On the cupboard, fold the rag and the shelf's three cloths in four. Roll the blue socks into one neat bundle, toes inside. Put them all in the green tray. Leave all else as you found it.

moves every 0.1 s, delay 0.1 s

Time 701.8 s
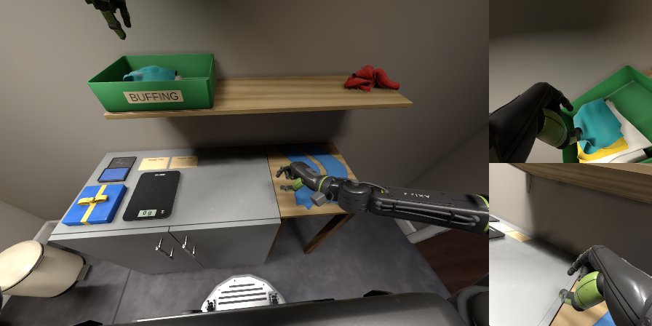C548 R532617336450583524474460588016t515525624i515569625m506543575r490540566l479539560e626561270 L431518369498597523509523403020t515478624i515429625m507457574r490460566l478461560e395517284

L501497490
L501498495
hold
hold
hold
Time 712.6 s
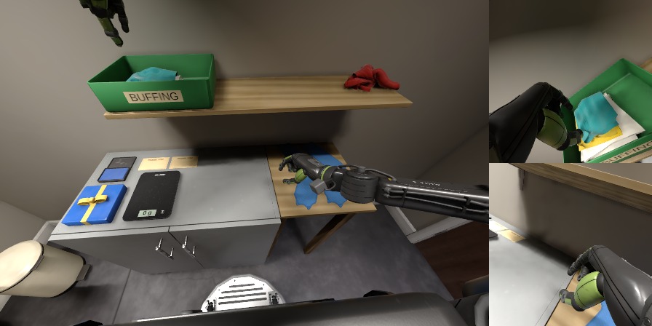C548 R534607338457587523477465591016t515525624i515569625m506543575r490540566l479539560e626556270 L432519363491597523508524403024t515481624i515426625m506457574r490460566l479461560e393518282

R504463507497506492500
R505462507497506492500
R506463506497506492500e493478510
R506465505497505493500
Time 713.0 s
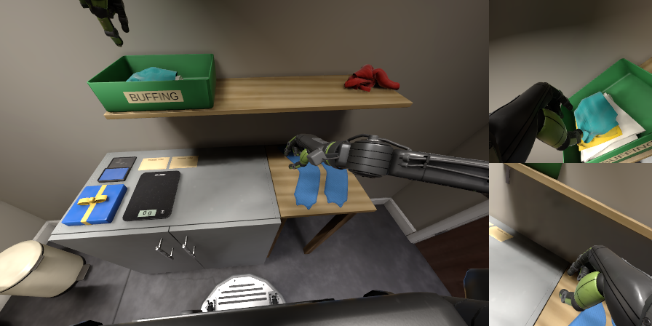C548 R536592341470593522481472594016t515525624i515569625m506543575r490540566l479539560e625548274 L432519363491597523508524403024t515481624i515426625m506457574r490460566l479461560e393518282

R506466505499504494500
R506467504500504495500
R507468504501504495500t500499500i500501500
R508468504501503495500
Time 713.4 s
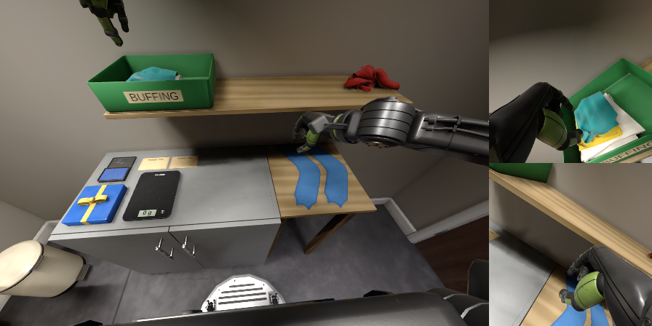C548 R540577343480596521486476596016t515525624i515569625m506543575r490540566l479539560e623540276 L432519363491597523508524403024t515481624i515426625m506457574r490460566l479461560e393518282

R509467504501503495500
R510466503502503495500
R510466503502502495500e497485499
R511467504502502495500e497485498
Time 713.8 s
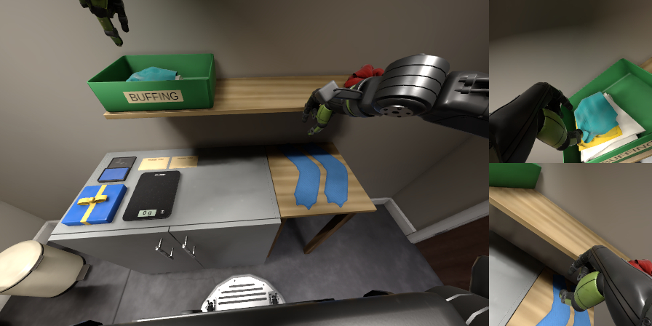C548 R544563345488596524488475596017t515524624i515570625m506543575r490540566l479539560e621535277 L432519363491597523508524403024t515481624i515426625m506457574r490460566l479461560e393518282

R512469504502502496500
R514471504501503497500
R515473505501503497500
R515477505501502498500
